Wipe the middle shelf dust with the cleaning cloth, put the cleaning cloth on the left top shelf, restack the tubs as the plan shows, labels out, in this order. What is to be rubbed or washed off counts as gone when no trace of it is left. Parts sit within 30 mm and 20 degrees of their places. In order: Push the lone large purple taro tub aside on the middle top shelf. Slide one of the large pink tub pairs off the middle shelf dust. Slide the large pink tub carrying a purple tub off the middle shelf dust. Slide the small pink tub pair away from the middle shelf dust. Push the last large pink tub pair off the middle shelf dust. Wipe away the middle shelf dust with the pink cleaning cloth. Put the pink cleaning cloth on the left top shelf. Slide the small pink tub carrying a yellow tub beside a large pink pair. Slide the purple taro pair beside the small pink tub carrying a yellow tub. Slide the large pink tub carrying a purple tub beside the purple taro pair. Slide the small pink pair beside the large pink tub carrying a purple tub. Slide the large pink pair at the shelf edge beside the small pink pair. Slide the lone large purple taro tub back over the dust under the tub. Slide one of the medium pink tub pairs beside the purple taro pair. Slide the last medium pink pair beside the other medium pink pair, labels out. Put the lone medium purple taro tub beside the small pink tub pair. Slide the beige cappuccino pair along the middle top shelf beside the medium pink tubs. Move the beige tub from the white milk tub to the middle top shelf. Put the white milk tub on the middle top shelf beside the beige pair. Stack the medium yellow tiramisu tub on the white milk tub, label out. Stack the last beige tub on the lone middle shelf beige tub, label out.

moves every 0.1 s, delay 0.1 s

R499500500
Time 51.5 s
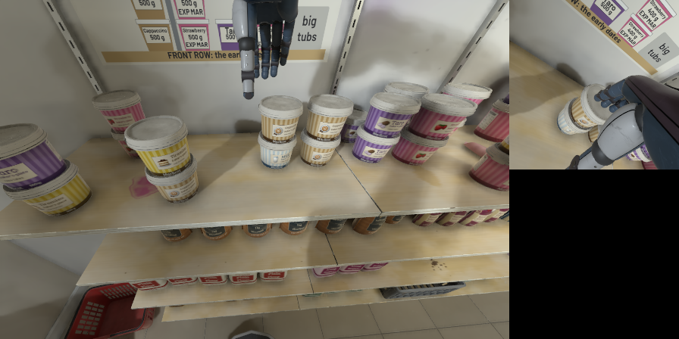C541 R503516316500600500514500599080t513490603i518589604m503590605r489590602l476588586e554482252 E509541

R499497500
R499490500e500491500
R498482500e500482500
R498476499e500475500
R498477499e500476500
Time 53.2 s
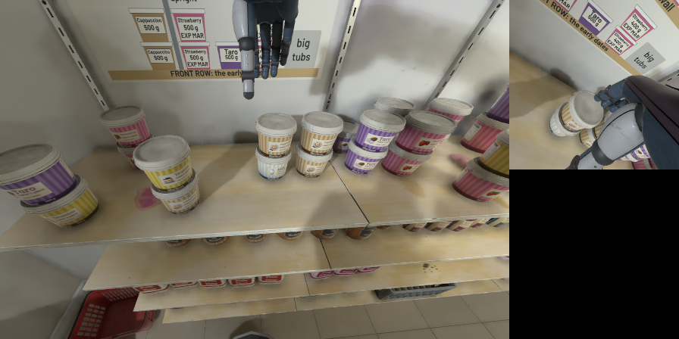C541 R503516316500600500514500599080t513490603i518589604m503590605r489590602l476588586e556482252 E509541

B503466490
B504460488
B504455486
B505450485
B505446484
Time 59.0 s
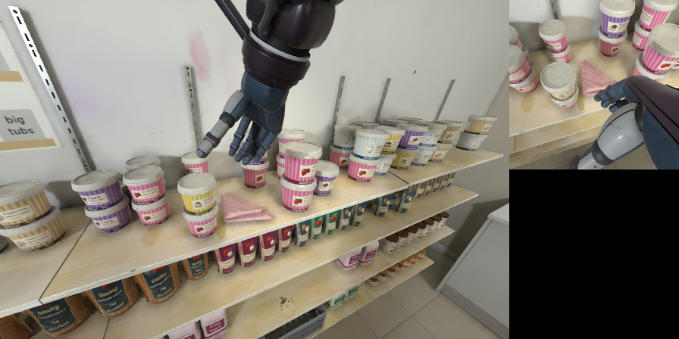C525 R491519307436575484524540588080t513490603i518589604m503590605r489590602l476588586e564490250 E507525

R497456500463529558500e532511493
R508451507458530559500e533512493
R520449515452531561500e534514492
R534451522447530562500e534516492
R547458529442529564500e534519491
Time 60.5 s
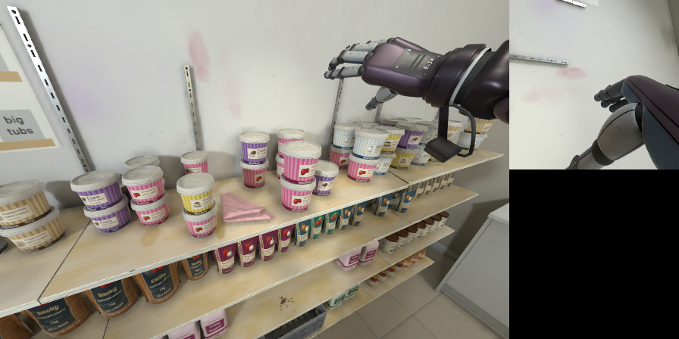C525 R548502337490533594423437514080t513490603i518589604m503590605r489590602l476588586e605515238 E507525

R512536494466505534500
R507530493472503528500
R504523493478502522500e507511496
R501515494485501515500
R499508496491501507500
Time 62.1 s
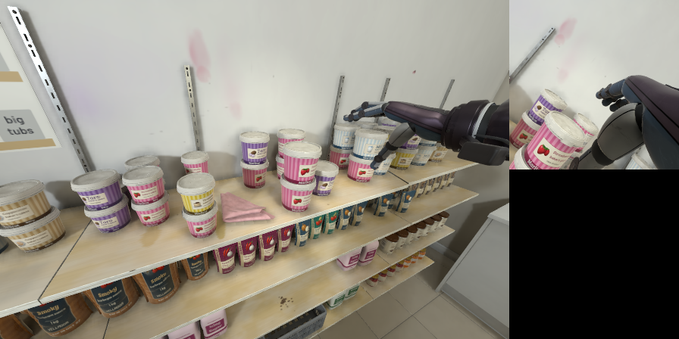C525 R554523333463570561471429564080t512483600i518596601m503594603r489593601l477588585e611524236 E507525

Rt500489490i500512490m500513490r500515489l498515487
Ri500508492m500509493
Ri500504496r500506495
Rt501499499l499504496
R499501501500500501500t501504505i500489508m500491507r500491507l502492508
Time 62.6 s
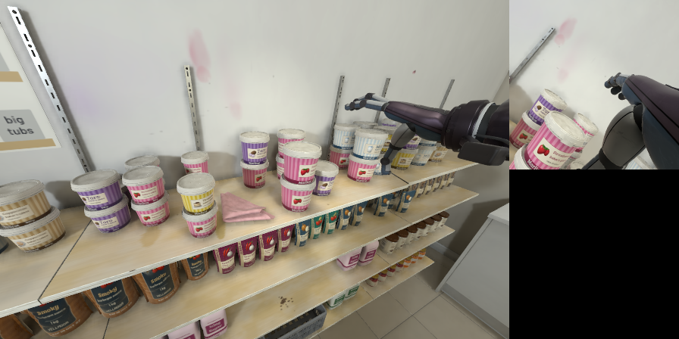C525 R554523333463570561471429564080t512469589i518610590m503610591r489610588l475603572e611524236 E507525

R500506504498501504500t500511510i500486510m500488509r500488509l502490510e504507503
R503512508496501508500t500511509i500486510m500488509r500488509e506513508
R506520513493501512500t500509506i500487508m500488508r500488508l500490508e508519512
R508525517491501515500i500494503m500490506r500490506l500495504e509523514
R509529519489502518500t500504502i500494503m500495503r500494503l500495503e509526515
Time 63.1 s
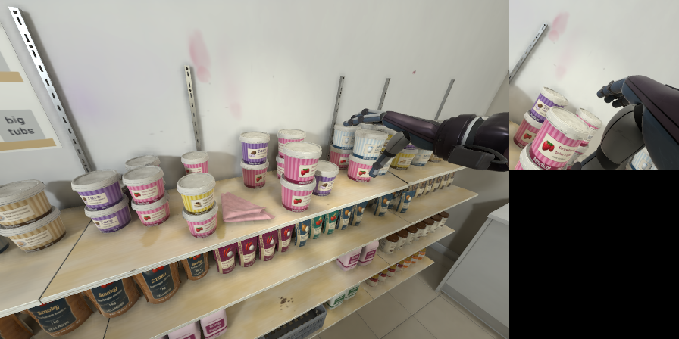C525 R556528336455569557480431569080t513480599i518594602m503596602r489596599l476591584e613528239 E507525

R510530519489502519500t500505503m500496502r500496502e507525516
R509530518489502518500t500507504e506522513
R509529518490502518500t500502500i500497501m500497501
R509529518490503518500t500499499i500499500m500499500l500499501
R509530519490503518500t500502501i500501500
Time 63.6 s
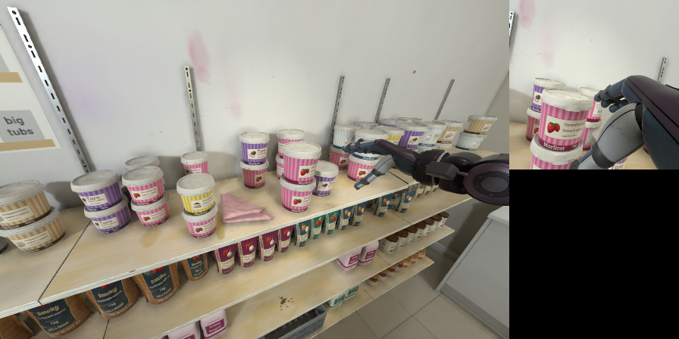C525 R561542345437562546502442581080t513487602i518588605m503589605r489590602l476588585e615538246 E507525

R509530519489502518500t500504502
R509530518489502518500t500504502i500501500l500501500
R509530518490502518500
R509530518490502519500
R509530518490502519500
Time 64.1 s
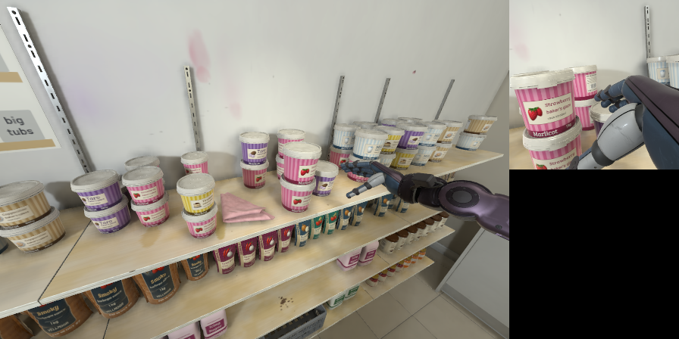C525 R565557354421548538520461590080t513489603i518589604m503589605r489590603l476587586e616549253 E507525

R509530517489502518500
R508531517489502518500
R507530517490502518500
R508529517490503517500e493534512
R507525515491503515500e492533513
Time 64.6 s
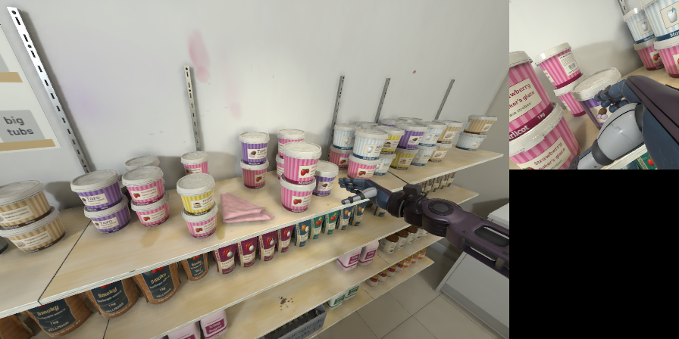C525 R569571363410528533530486594080t513490603i518589604m503589605r489590603l477587586e614562260 E507525

R505520511493502512500e493525510
R503513507496501509500
hold
R499501500499501501500
hold
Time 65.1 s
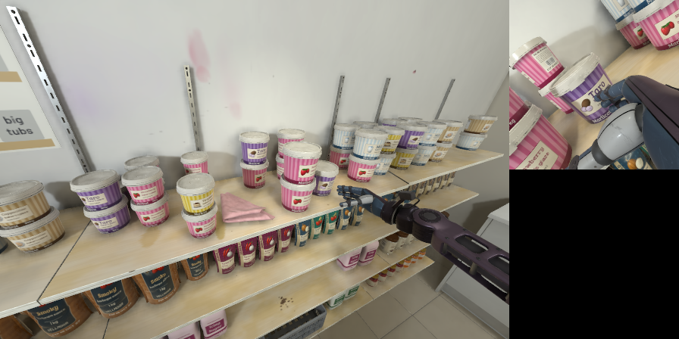C525 R572578367407517533534500594080t513490603i518589604m503589605r489590603l477587586e611573264 E507525

hold
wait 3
R497498498
hold
hold
hold
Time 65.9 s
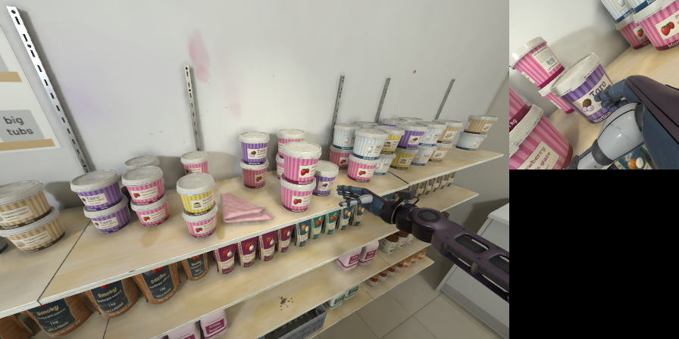C525 R571577367407518534534500594080t513490603i518589604m503589605r489590603l477587586e612572264 E507525

R491501504500499500500
R483503509e493507510
R477505513e490510514
R479504513e490510514
R485502513e490507514
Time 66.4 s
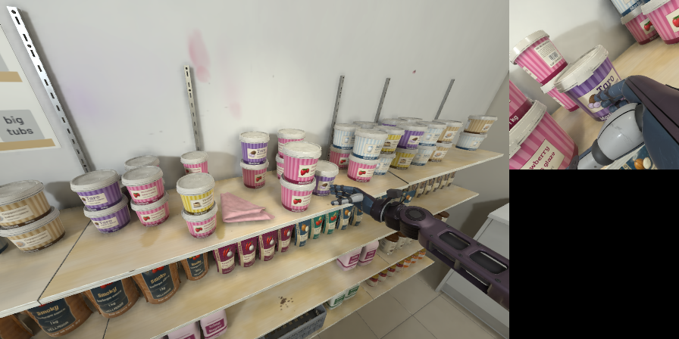C525 R566579370407518533533500594080t513490603i518589604m503589605r489590603l477587586e609574267 E507525

R493500513e490505514
R497500514e490502513
R498499515i500502499
R498499517i500504499
R497499517i501505498
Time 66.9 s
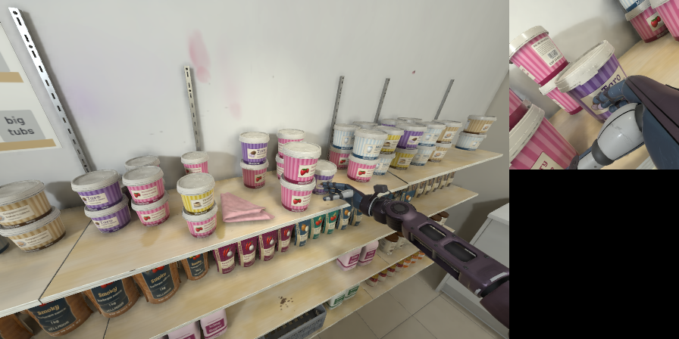C525 R563579378407518533533500594080t513490603i517585606m503588605r489590603l477587586e604576275 E507525

R497500517i501506498m500502500
R498500515i501507498
R498500510i500507498m500502500
Ri500506498
Ri500506498
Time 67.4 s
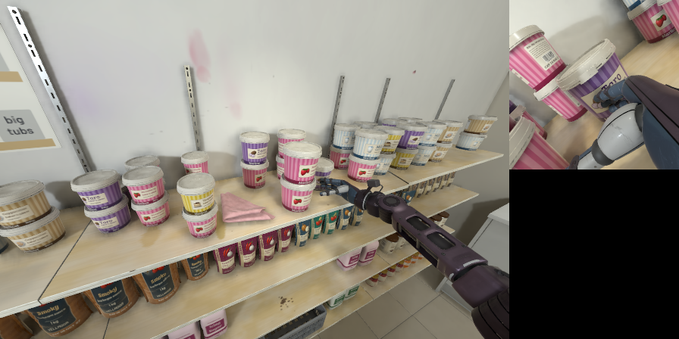C525 R563579384407518533533500594080t513490603i518588605m503590605r489590603l476587586e599577281 E507525

R499499499
Ri500505498
R499499501
R498499503
R498499504
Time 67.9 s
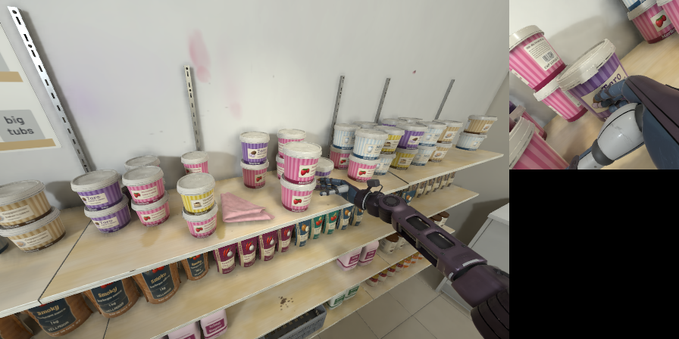C525 R563579384407518533533500594080t513490603i518590604m503590605r489590603l476587586e598577281 E507525

hold
Ri501503499
hold
Ri501502499
R500499498
R504498494
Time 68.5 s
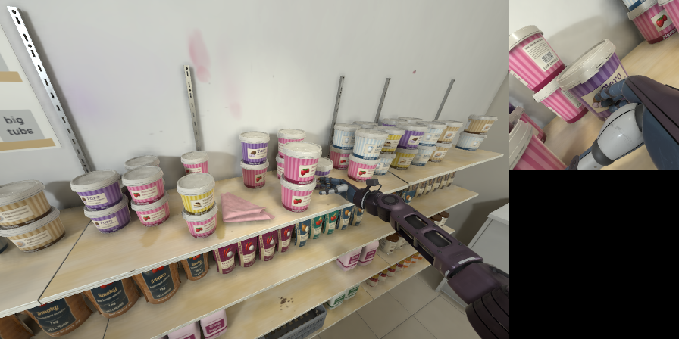C525 R563579385407518533533500594080t513490603i518591604m503590605r489590603l476587586e597577282 E507525

R508497489500500498500i500501499
R512494482499501495500i500498501
R513491478498503492500
R511490478497504491500
R508491480496504490500i499498501
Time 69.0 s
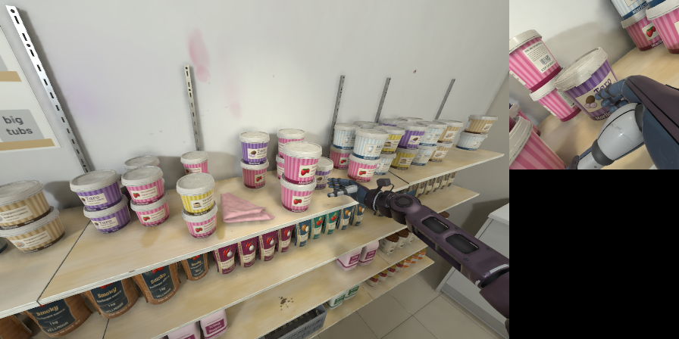C525 R568577378410525535536499593080t513490603i518591604m503590605r489590603l476587586e603573275 E507525

R503492484496503490500
R499493487496504491500t500496498i500505497m500506496r500507496l500505496
R497494488496505492500t500487494i500517489m500514491r500518488l499514489e506468489
R496495488496505492500t500481488i500517489m500517488r500516489l498517485
R494495489496506492500t499484489i500512491m500513491
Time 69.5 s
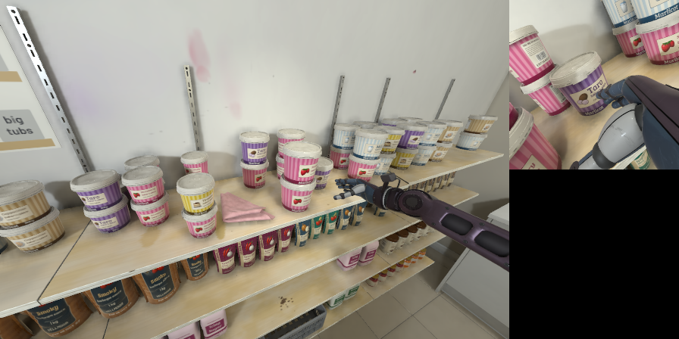C525 R570575372417540540543499590080t513483600i518597601m503599600r489601596l476594581e610560268 E507525

R492496489496506493500t498492493i500508492m500507494r500506495
R489497488496507494500t500496497i500504495
R488498486496508495500t500498498i500504496e501485493
R486499486497509496500m500501500e504500493
R487500487499510498500e505510495
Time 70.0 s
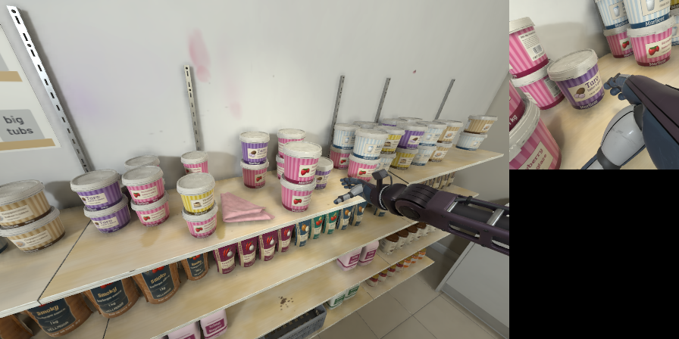C525 R567574367427551546553500585080t512470591i517608591m503609592r489609589l474604571e610545265 E507525

R485500488501510501500e504512497
R484501488504511504500e504517498
R482502488506511507500e503519500
R482504488508511509500
R481505487509511510500
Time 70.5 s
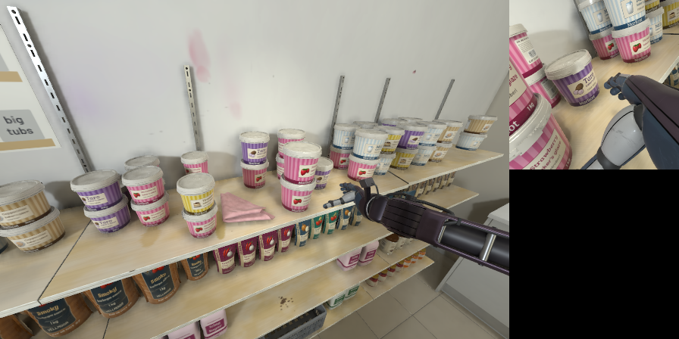C525 R560574361434545560567499574080t512469590i518609591m503609592r489610589l474604571e612552263 E507525

R480506487511512511500e500530506
R480505487512512510500
R481505488512511509500e493533511
R482503490509509507500e492529511
R485502492506508505500
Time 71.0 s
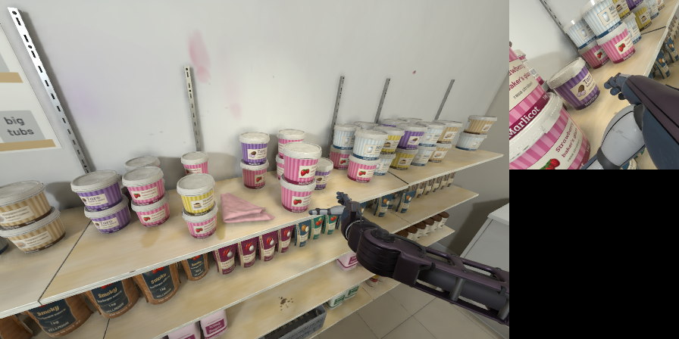C525 R552576356442522578580499560080t512469590i518609591m503609592r489610589l474604571e611564266 E507525

R491500495503505503500
R495501497
hold
hold
hold
R495502507e494509506
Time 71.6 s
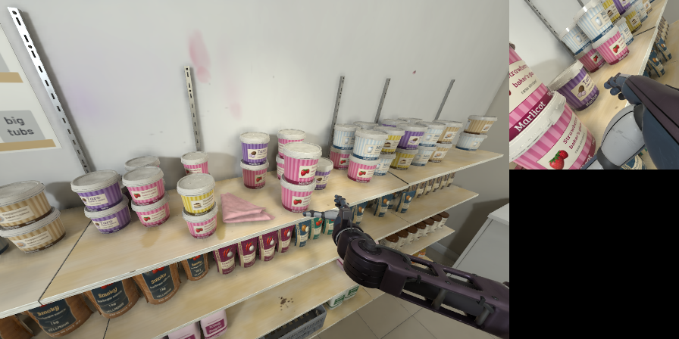C525 R550577354446517582584500555080t512469590i518609591m503609592r489610589l474604571e609570270 E507525

R490504516e488516513
R484505528500501499500e481520522
R480503534e475521526
R479502535e473523525
R481501530t500503502i500495504m500494504r500495504l501496505e473523521
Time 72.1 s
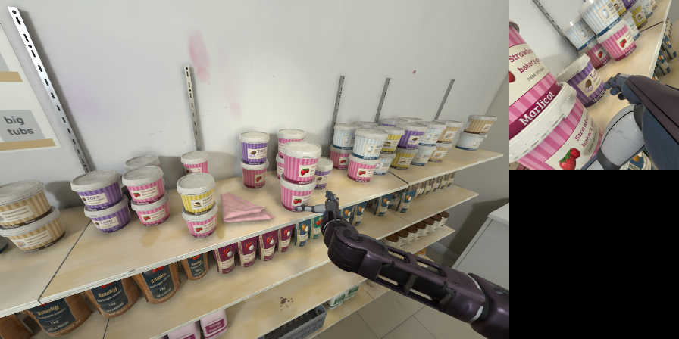C525 R545578364447518583584500554080t512469590i518609591m503609592r489610589l474604571e602577277 E507525

R485500522t500504503e479517515
R489499515t500504503i500495504m500495504r500495504l501496505e484511511
R494499507501500500500t500503503i500495504m500495504r500495504l501495505e491508505
R497499502t500502502i500495504m500496504r500495504l501495504e495508501
Rt501500500i500494504m500495504r500495503l501495504e498507499
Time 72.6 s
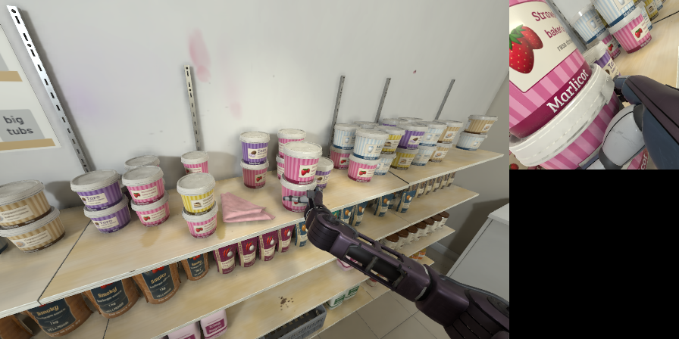C525 R539578374447518583584500554080t512473594i517603596m503603597r489604593l476599577e593584284 E507525

Rt500497496i500493504m500494503r500495503l500495504
Ri500493504m500494503r500495503l500495504e498507499
Ri500494503m500494503r500496503l500495504
Rt500499500i500495503m500495503r500496503l500495504e497509498
R498500499t500499500i501500500m500495503r500495503l500496503
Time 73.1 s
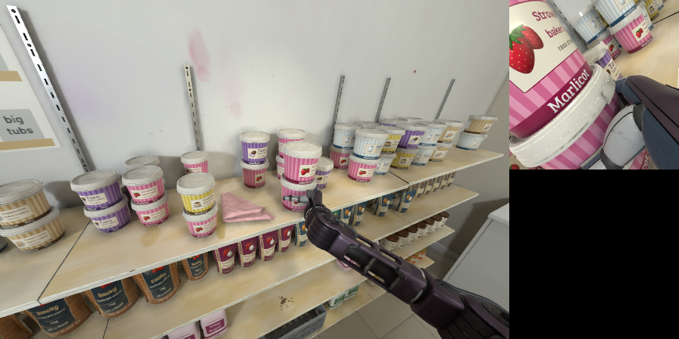C525 R539578374447518583584499554080t512471591i517595601m503595602r490596599l476591583e591587283 E507525

Rm500495502r500495503l500496503e496509499
Ri500501499m500495501r500494502l500496502
Ri500498501m500499500r500494501l500498501
Rt500508505i499491503m500496500
Rt501518510i499485504m500492501r500496501
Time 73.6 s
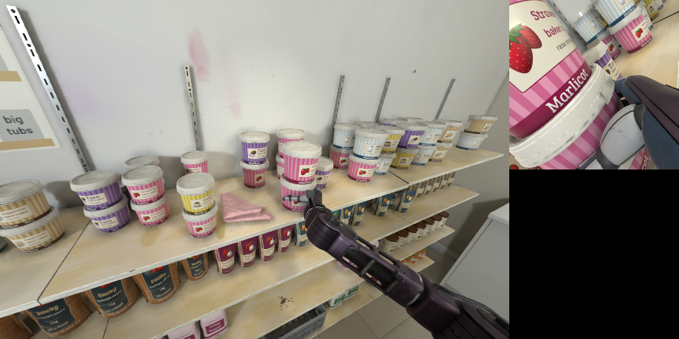C525 R539578374447518583584499554080t512470590i518595601m503590605r490590602l476585587e590590283 E507525

Rt501526512i499481504m500489501r500494501
Rm500489501r500493502
Rt501523506i500477505m500482500r500492501l500495502
Rt500522505i500476505
R501499499t500521505
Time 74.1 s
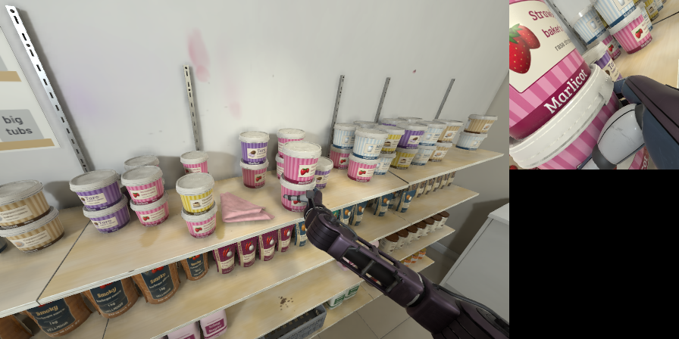C525 R539578374447517583584499554080t513484600i518590603m503588605r490588602l476585587e590590283 E507525

R509499500t500521505i499475505
R519499501499501501500
R530499503499502501500t499520505r500492501
R537499504
R539499504499503500500t499520505r500492501
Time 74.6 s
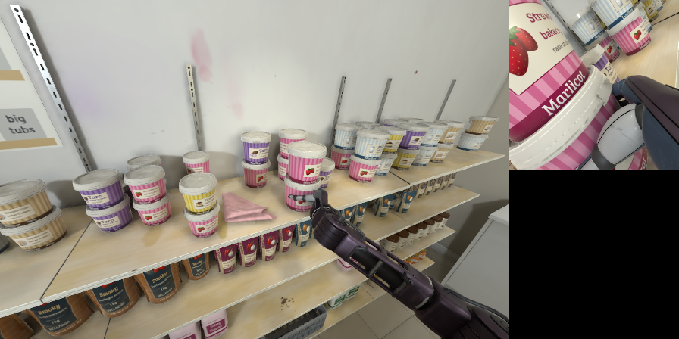C525 R545578375447517583584499554080t512481599i518589604m503586606r489586602l476581589e595590280 E507525

R538499503
R537499503499503500500t499518505m500484500r501491501
R535499503e514491488
R535499504500502501500e512491490
R536499505500503501500e511491491
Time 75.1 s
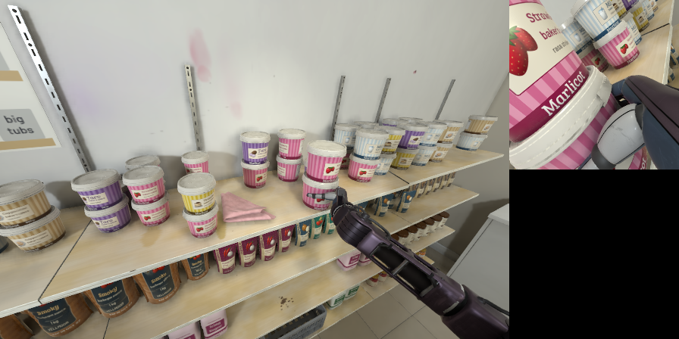C525 R561578378449517584585499552080t512481599i518589604m504586606r490585602l476581589e600588275 E507525

R536499507
R535499508
R534499510499502500500r500491502
R534499511
R534499513499503500500
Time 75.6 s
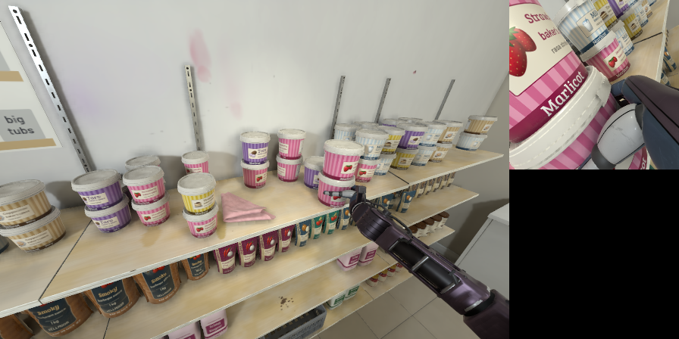C525 R576579382450517585586499551080t512480599i518588604m504585606r490585602l476581589e603585272 E507525

R527499511
hold
hold
R501499499
hold
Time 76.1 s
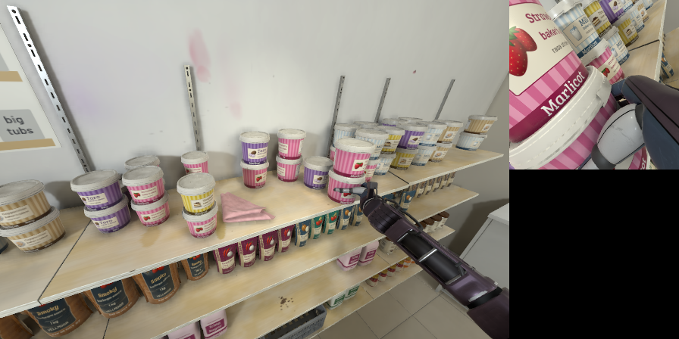C525 R585579386452517586587499549080t512480599i518588604m504585606r489585603l476581589e603583273 E507525

R502499500
R507499503
R514499508499502501500
R522499513
R526499516
R528499516499502501500
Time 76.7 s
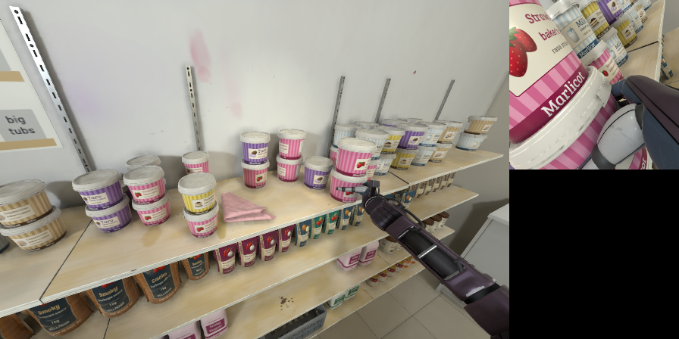C525 R589578389453517586588499548080t512480599i518588604m503585606r489585603l476581589e603582275 E507525

R527499515e495485510
R527500514
R527499513
R524500512t500519505i499478504m499484500
R521499510
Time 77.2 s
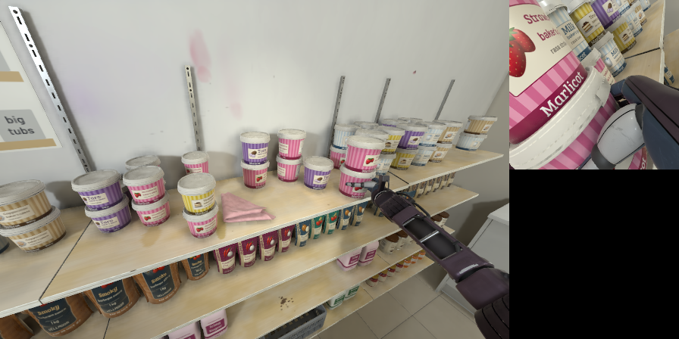C525 R601579396453517587588500548080t511480599i518588604m504585606r489585603l476581589e599576281 E507525

R512499506
hold
hold
hold
hold
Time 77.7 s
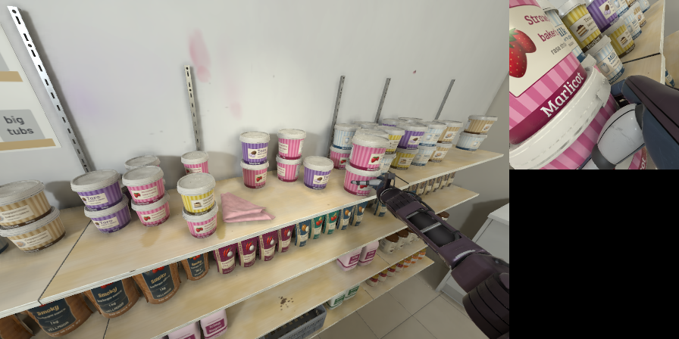C525 R607579399454517587588500547080t512480599i518589604m503585606r489585603l476581589e597573284 E507525

Rt502510504i500489503m500492501r500496501
Rt500499500i500499500m500499500r500499500
Rt500498499i500502499m500502500r500502500
Rt500497497i500504497m500504498r500504499l501502499
Rt500496496i500512492m500510494r500516492l500509496
R499499499500500500500t503492491i500515490m500521486r500519489l500518488
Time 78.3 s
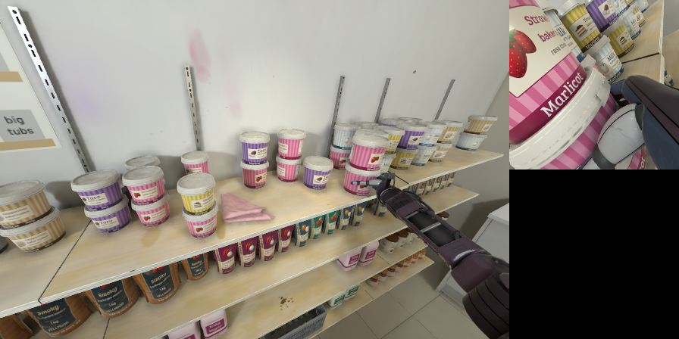C525 R607579399454517587588500547080t511473594i518591603m503589605r489588602l477581589e596573284 E507525

Rt504494492i500514491m500516490r500515491l499519485
Rt502496493m500511493r500508494
Rr500504497l499507493
Rt498499496l499503497
Rl499503497
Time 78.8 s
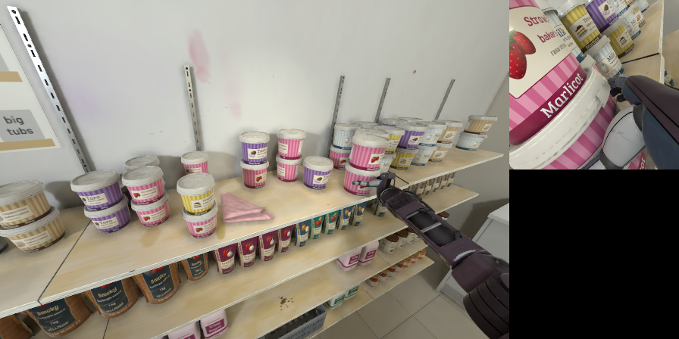C525 R607578399454517587588500547080t513469588i518607592m503607594r489607591l476600576e596573284 E507525

Rl499503497
Rt502498497
Rt503498497
hold
R498499498t503498498
R498499490t503498498
R498498479t503498498
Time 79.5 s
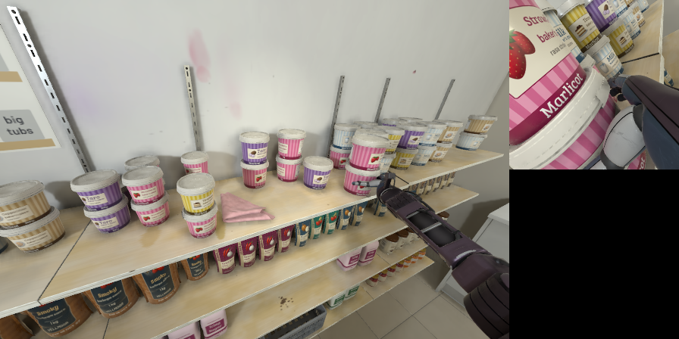C525 R607579399454517587588500547080t512469588i518607592m503607594r489608591l475603572e597573283 E507525

R499496464t500501502
R497494453500498500500i500501498m500502498r500502498l500501499
R488495450500495501500e531502452
R475497454500492501500i500501499
R461498462500487501500
